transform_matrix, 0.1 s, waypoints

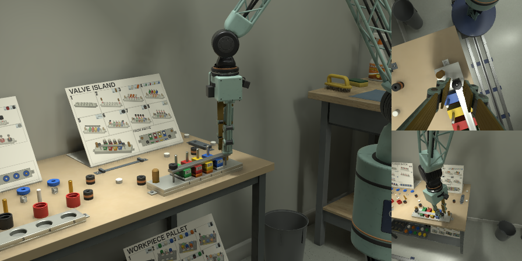R 184 -586 97, 0 0 -100, 89 46 0, 37. Base. Camera 1758 -305 621, -93 -23 -28, -23 97 -2
matrix: -0.457 0.889 0.000 0.184 0.889 0.457 0.000 -0.586 0.000 -0.001 -1.000 0.097; gripper: 0.037
base: 0.000 0.000 0.000

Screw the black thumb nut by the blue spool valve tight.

matrix: -0.736 0.677 -0.001 0.184 0.677 0.736 0.000 -0.585 0.000 -0.001 -1.000 0.096
base: 0.000 0.000 -0.001
